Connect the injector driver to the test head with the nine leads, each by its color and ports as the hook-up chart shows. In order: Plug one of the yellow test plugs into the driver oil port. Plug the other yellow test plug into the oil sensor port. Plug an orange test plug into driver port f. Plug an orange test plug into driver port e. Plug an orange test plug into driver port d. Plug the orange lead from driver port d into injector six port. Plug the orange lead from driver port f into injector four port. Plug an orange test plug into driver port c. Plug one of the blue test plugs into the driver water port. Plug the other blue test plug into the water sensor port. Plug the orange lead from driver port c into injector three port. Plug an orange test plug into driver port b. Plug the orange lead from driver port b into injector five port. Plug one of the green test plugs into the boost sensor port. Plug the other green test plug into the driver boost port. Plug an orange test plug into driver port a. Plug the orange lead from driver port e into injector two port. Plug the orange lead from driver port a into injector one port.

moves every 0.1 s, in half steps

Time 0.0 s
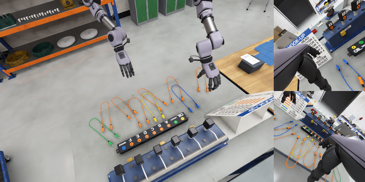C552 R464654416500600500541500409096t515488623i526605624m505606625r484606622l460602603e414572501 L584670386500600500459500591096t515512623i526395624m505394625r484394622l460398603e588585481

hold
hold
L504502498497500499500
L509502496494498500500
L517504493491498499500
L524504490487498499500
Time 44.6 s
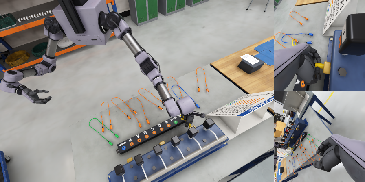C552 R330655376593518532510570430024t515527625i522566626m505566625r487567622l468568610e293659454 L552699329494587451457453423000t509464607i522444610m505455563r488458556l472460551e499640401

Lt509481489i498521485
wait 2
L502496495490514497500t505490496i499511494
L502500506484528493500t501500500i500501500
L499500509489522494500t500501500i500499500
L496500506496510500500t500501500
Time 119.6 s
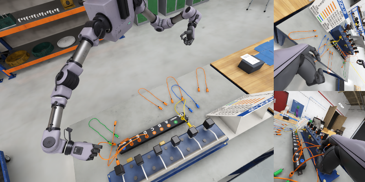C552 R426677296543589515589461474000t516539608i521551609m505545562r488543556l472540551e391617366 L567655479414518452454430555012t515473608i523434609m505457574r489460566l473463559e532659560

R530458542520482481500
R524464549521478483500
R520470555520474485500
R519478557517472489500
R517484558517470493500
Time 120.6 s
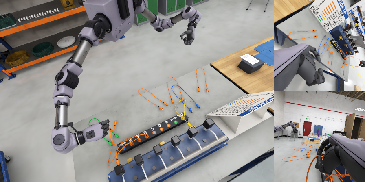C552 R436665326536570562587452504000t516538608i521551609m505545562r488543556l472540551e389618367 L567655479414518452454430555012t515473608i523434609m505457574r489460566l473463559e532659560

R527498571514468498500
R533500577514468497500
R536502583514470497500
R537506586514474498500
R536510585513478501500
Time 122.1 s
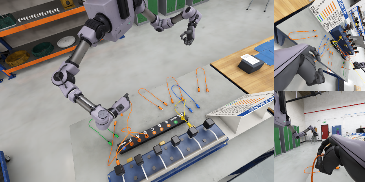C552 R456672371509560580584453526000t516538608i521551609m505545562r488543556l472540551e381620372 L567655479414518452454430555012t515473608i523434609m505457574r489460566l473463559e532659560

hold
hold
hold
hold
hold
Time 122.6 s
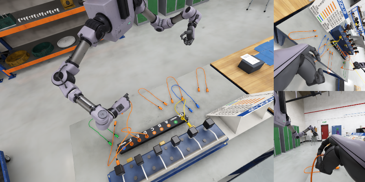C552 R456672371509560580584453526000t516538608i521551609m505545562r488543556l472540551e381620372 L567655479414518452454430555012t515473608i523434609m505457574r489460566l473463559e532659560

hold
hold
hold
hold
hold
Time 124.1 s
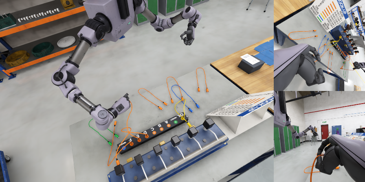C552 R456672371509560580584453526000t516538608i521551609m505545562r488543556l472540551e381620372 L567655479414518452454430555012t515473608i523434609m505457574r489460566l473463559e532659560

hold
R507502517494494502500
R514506533490488502500
R521516541484484502500
R530528542477486503500
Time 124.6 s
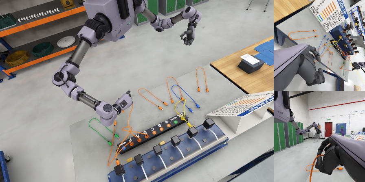C552 R459675377501567574582457538000t516538608i521551609m505545562r488543556l472540551e382621372 L567655479414518452454430555012t515473608i523434609m505457574r489460566l473463559e532659560

R536538531474494500500
R539544517477504496500
R538550504478512494500
R538550498483516494500
R538552493484518493500
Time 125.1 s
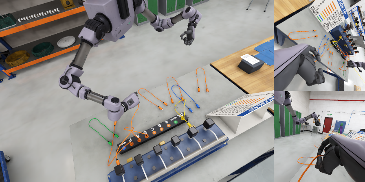C552 R470688379508579560583461540000t516538608i521551609m505545562r488543556l472540551e382631377 L567655479414518452454430555012t515473608i523434609m505457574r489460566l473463559e532659560

R541552494485518491500
R541550494485520491500
R543550494486520493500
R540548492488520492500
R539550491488522492500
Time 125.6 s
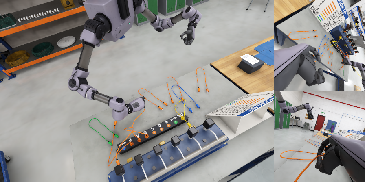C552 R481701377524584548586459529000t516538608i521551609m505545562r488543556l472540551e386645385 L567655479414519452454430555012t515473608i523434609m505457574r489460566l473463559e532659560

R537554489487522494500
R532552489486520497500
R528548489484518498500
R521540487484516498500
R515530490488512498500
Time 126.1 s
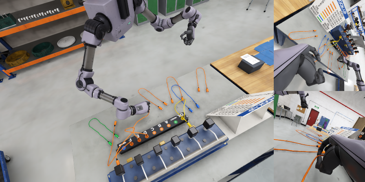C552 R489714374533588533589459519000t516538608i521551609m505545562r488543556l472540551e390656394 L567655479414519452454430555012t515473608i523434609m505457574r489460566l473463559e532659560

R508520493492506501500
R505510496t500503498i500498497m500500503r500499502l500499502
R502504499498502501500t500495500i501508500m500499506r500499505l501498505
Rt499488501i501515500m500499510r500496507l500498505
Rt500486502i502516501m500499508r500498507l500499505
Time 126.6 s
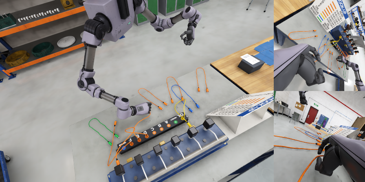C552 R490716373534589530590460518006t515532608i522561609m505543570r489540561l473538555e391658396 L567655479414518452454430555012t515473608i523434609m505457574r489460566l473463559e532659560

Rt500491501i501510501m500500506r500499506l500499505
Ri500503500
Rt500500499
hold
hold
R477492496t500502500i500499500
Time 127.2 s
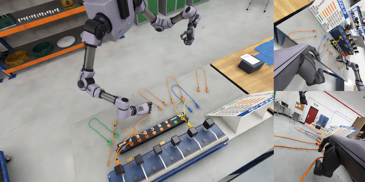C552 R490716373534589530590460518014t515526608i523567609m505544574r489540566l473537560e391658396 L567655479414518452454430555012t515473608i523434609m505457574r489460566l473463559e532659560

R454482493t501504499i500497499m500500498r500500499l500500499
R441454492t500501500i500499500m500500499r500500499l500500499
R443428497t500503499i500497499m500500499
R452424498497498499500t500499501i500501501m500500501r500500501l500500501
R460434497499498498500r500500501l500500501
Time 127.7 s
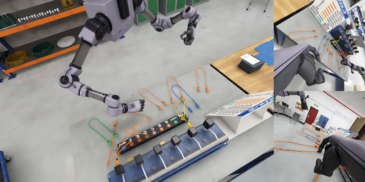C552 R477703372534590529590460519010t516529608i522564609m505544573r489540565l473537559e376631382 L567655479414518452454430555012t515473608i523434609m505457574r489460566l473463559e532659560

R476456499509506496500
R490474502517514495500
R499494503506504500500
R500504500493490503500
R502504499490490502500
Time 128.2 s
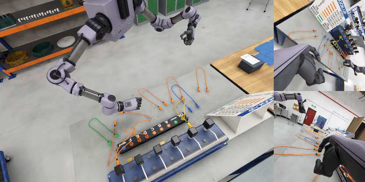C552 R474697372535589531590459517012t516528609i523566610m505544574r489540566l473537560e376618375 L567655479414518452454430555012t515473608i523434609m505457574r489460566l473463559e532659560

hold
hold
B499499499
B497495489
B492487472
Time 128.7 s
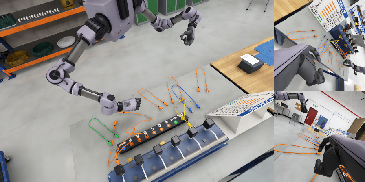C552 R470698371535589529590460516012t516528609i523566610m505544574r489540566l473537560e374618375 L566655476413519454455430556012t515473608i523434609m505457574r489460566l473463559e532659559

B488480456
B486478451
B488481458
B493488474
hold
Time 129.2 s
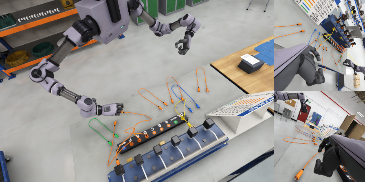C552 R442697363538589524591460504012t516528609i523566610m505544574r489540566l473537560e347618382 L551655455408518466464430561012t515473608i523434609m505457574r489460566l473463559e530659540

hold
hold
hold
hold
hold
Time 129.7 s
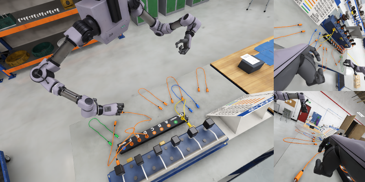C552 R444697363538589524591460504012t516528609i523566610m505544574r489540566l473537560e347618382 L552655456408518466463430561012t515473608i523434609m505457574r489460566l473463559e530659541

hold
R486514482509506507500
R470530463520512518500
R453546443529522529500
R444556432535530538500
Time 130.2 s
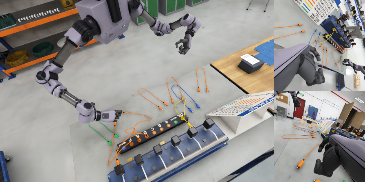C552 R436705355528590535596475488012t516528609i523566610m505544574r489540566l473537560e348624384 L552655456408519466463430561012t515473608i523434609m505457574r489460566l473463559e530659540

R445556434536532541500
R454546445532532537500
R466532460522526528500
R478522472513518521500
R488512486507510512500
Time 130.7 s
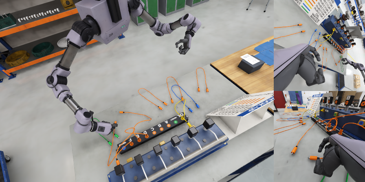C552 R426714344514585550593506464012t516528609i523566610m505544574r489540566l473537560e354637387 L552655455408518466463430561012t515473608i523434609m505457574r489460566l473463559e530659540

R495506493503506507500
R497502497
hold
hold
hold
R514520514500508500500
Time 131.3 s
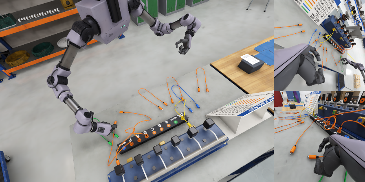C552 R425714343513585550592508462012t516528609i523566610m505544574r489540566l473537560e355638387 L552655455408518466463430561012t515473608i523434609m505457574r489460566l473463559e530659540

R527536524500516500500
R524538523500514500500
R511530511
R503520501
R500516500
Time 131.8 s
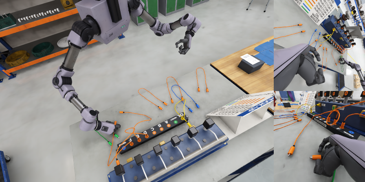C552 R430722347517585549589508455012t516528609i523566610m505544574r489540566l473537560e356645393 L552655455408518466463430561012t515473608i523434609m505457574r489460566l473463559e530659540

R501512502
hold
R500504500
R501504502502500499500
hold
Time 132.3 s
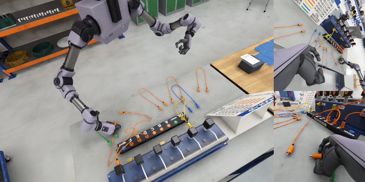C552 R430724347518586548589508454012t516528609i523566610m505544574r489540566l473537559e357647393 L552655455408518466463430561012t515473608i523434609m505457574r489460566l473463559e530659540

Rt499502500i500498500
Rt499505500i499495500
hold
Ri500495500
Ri500495500
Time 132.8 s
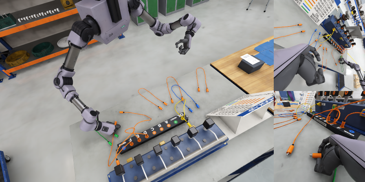C552 R430724347518586548589508454005t516532608i522561610m505544574r489540566l473537559e357647393 L552655455408518466463430561012t515473608i523434609m505457574r489460566l473463559e530659540

Rt500501500i500495500
Rt500501499i500496498
Rt501510495i499488493m500500498r500500498l500501498
Rt502518491i498482488m500500497r500500497l500500497
Rt503521490i499481487m500500497
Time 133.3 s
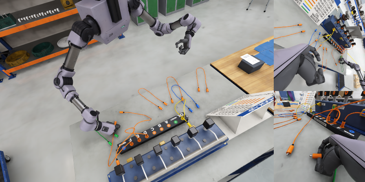C552 R430724347518586548589507454002t515533607i522556609m505544572r489540564l473538558e357647393 L552655455408518466463430561012t515473608i523434609m505457574r489460566l473463559e530659540

Ri499481487m500500497r500500497l500500498
Rm500500497r500500497l500500498
Rm500500497l500500498
Rm500500497r500500497l500500498
hold
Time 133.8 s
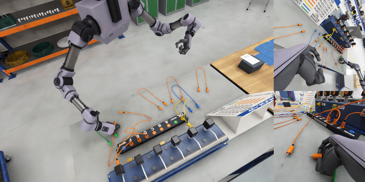C552 R430724347518586549589508455001t514534607i522556609m505544568r489540561l473538555e357647393 L552655455408518466463430561012t515473608i523434609m505457574r489460566l473463559e530659540

Rm500500497r500501497l500501498
hold
R498500501m500500497r500501498l500501498
R496476500
R495444498i499482488m500501498r500501498l500501498
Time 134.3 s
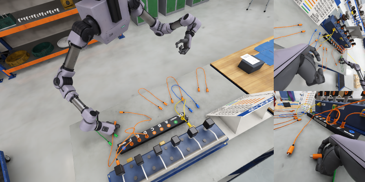C552 R430722347518585549589508454001t513534607i522555609m505544564r488541557l473539552e356645392 L552655456408519466463430561012t515473608i523434609m505457574r489460566l473463559e530659540

R495408489505502507500t504516493i499485491
R498384479512506514500t505515494i499486492m500501499r500501499l500501499
R502396473523518530500t505516492i499485490
R501422471532530541500t505517491i499484489
R502446478529534540500t505516492i499485490
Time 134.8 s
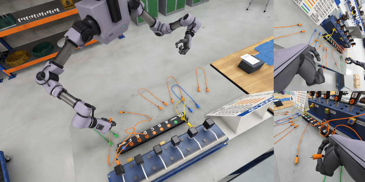C552 R429697342508580560578532447002t513534608i522556609m505545562r488543556l472540551e351624380 L552655455408518466463430561012t515473608i523434609m505457574r489460566l473463559e530659540

R501464482520532533500t505515493i499485491
R499480487511520521500i499486491
hold
Rt505513494i499487492
Rt504508497i499491496r500501499l500501500
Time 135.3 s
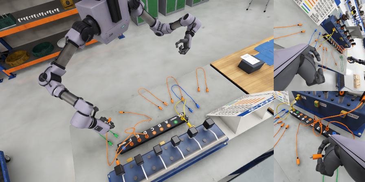C552 R429692340504575566563549440002t513534608i522556609m505545562r488543556l472540551e354626379 L552655456408518466463430561012t515473608i523434609m505457574r489460566l473463559e530659540

Rt503506498i499494497
hold
B500501500
Rr500500501 B503506503
B510517509
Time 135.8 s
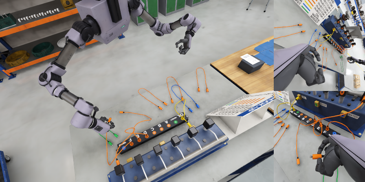C552 R429692340504575566563549440003t513533608i522556610m505545562r488543555l472541551e355626380 L552655456408518465463430561012t515473608i523434609m505457574r489460566l473463559e531659541

B517530516
B523541521
B527549525
B529553527
B529552527
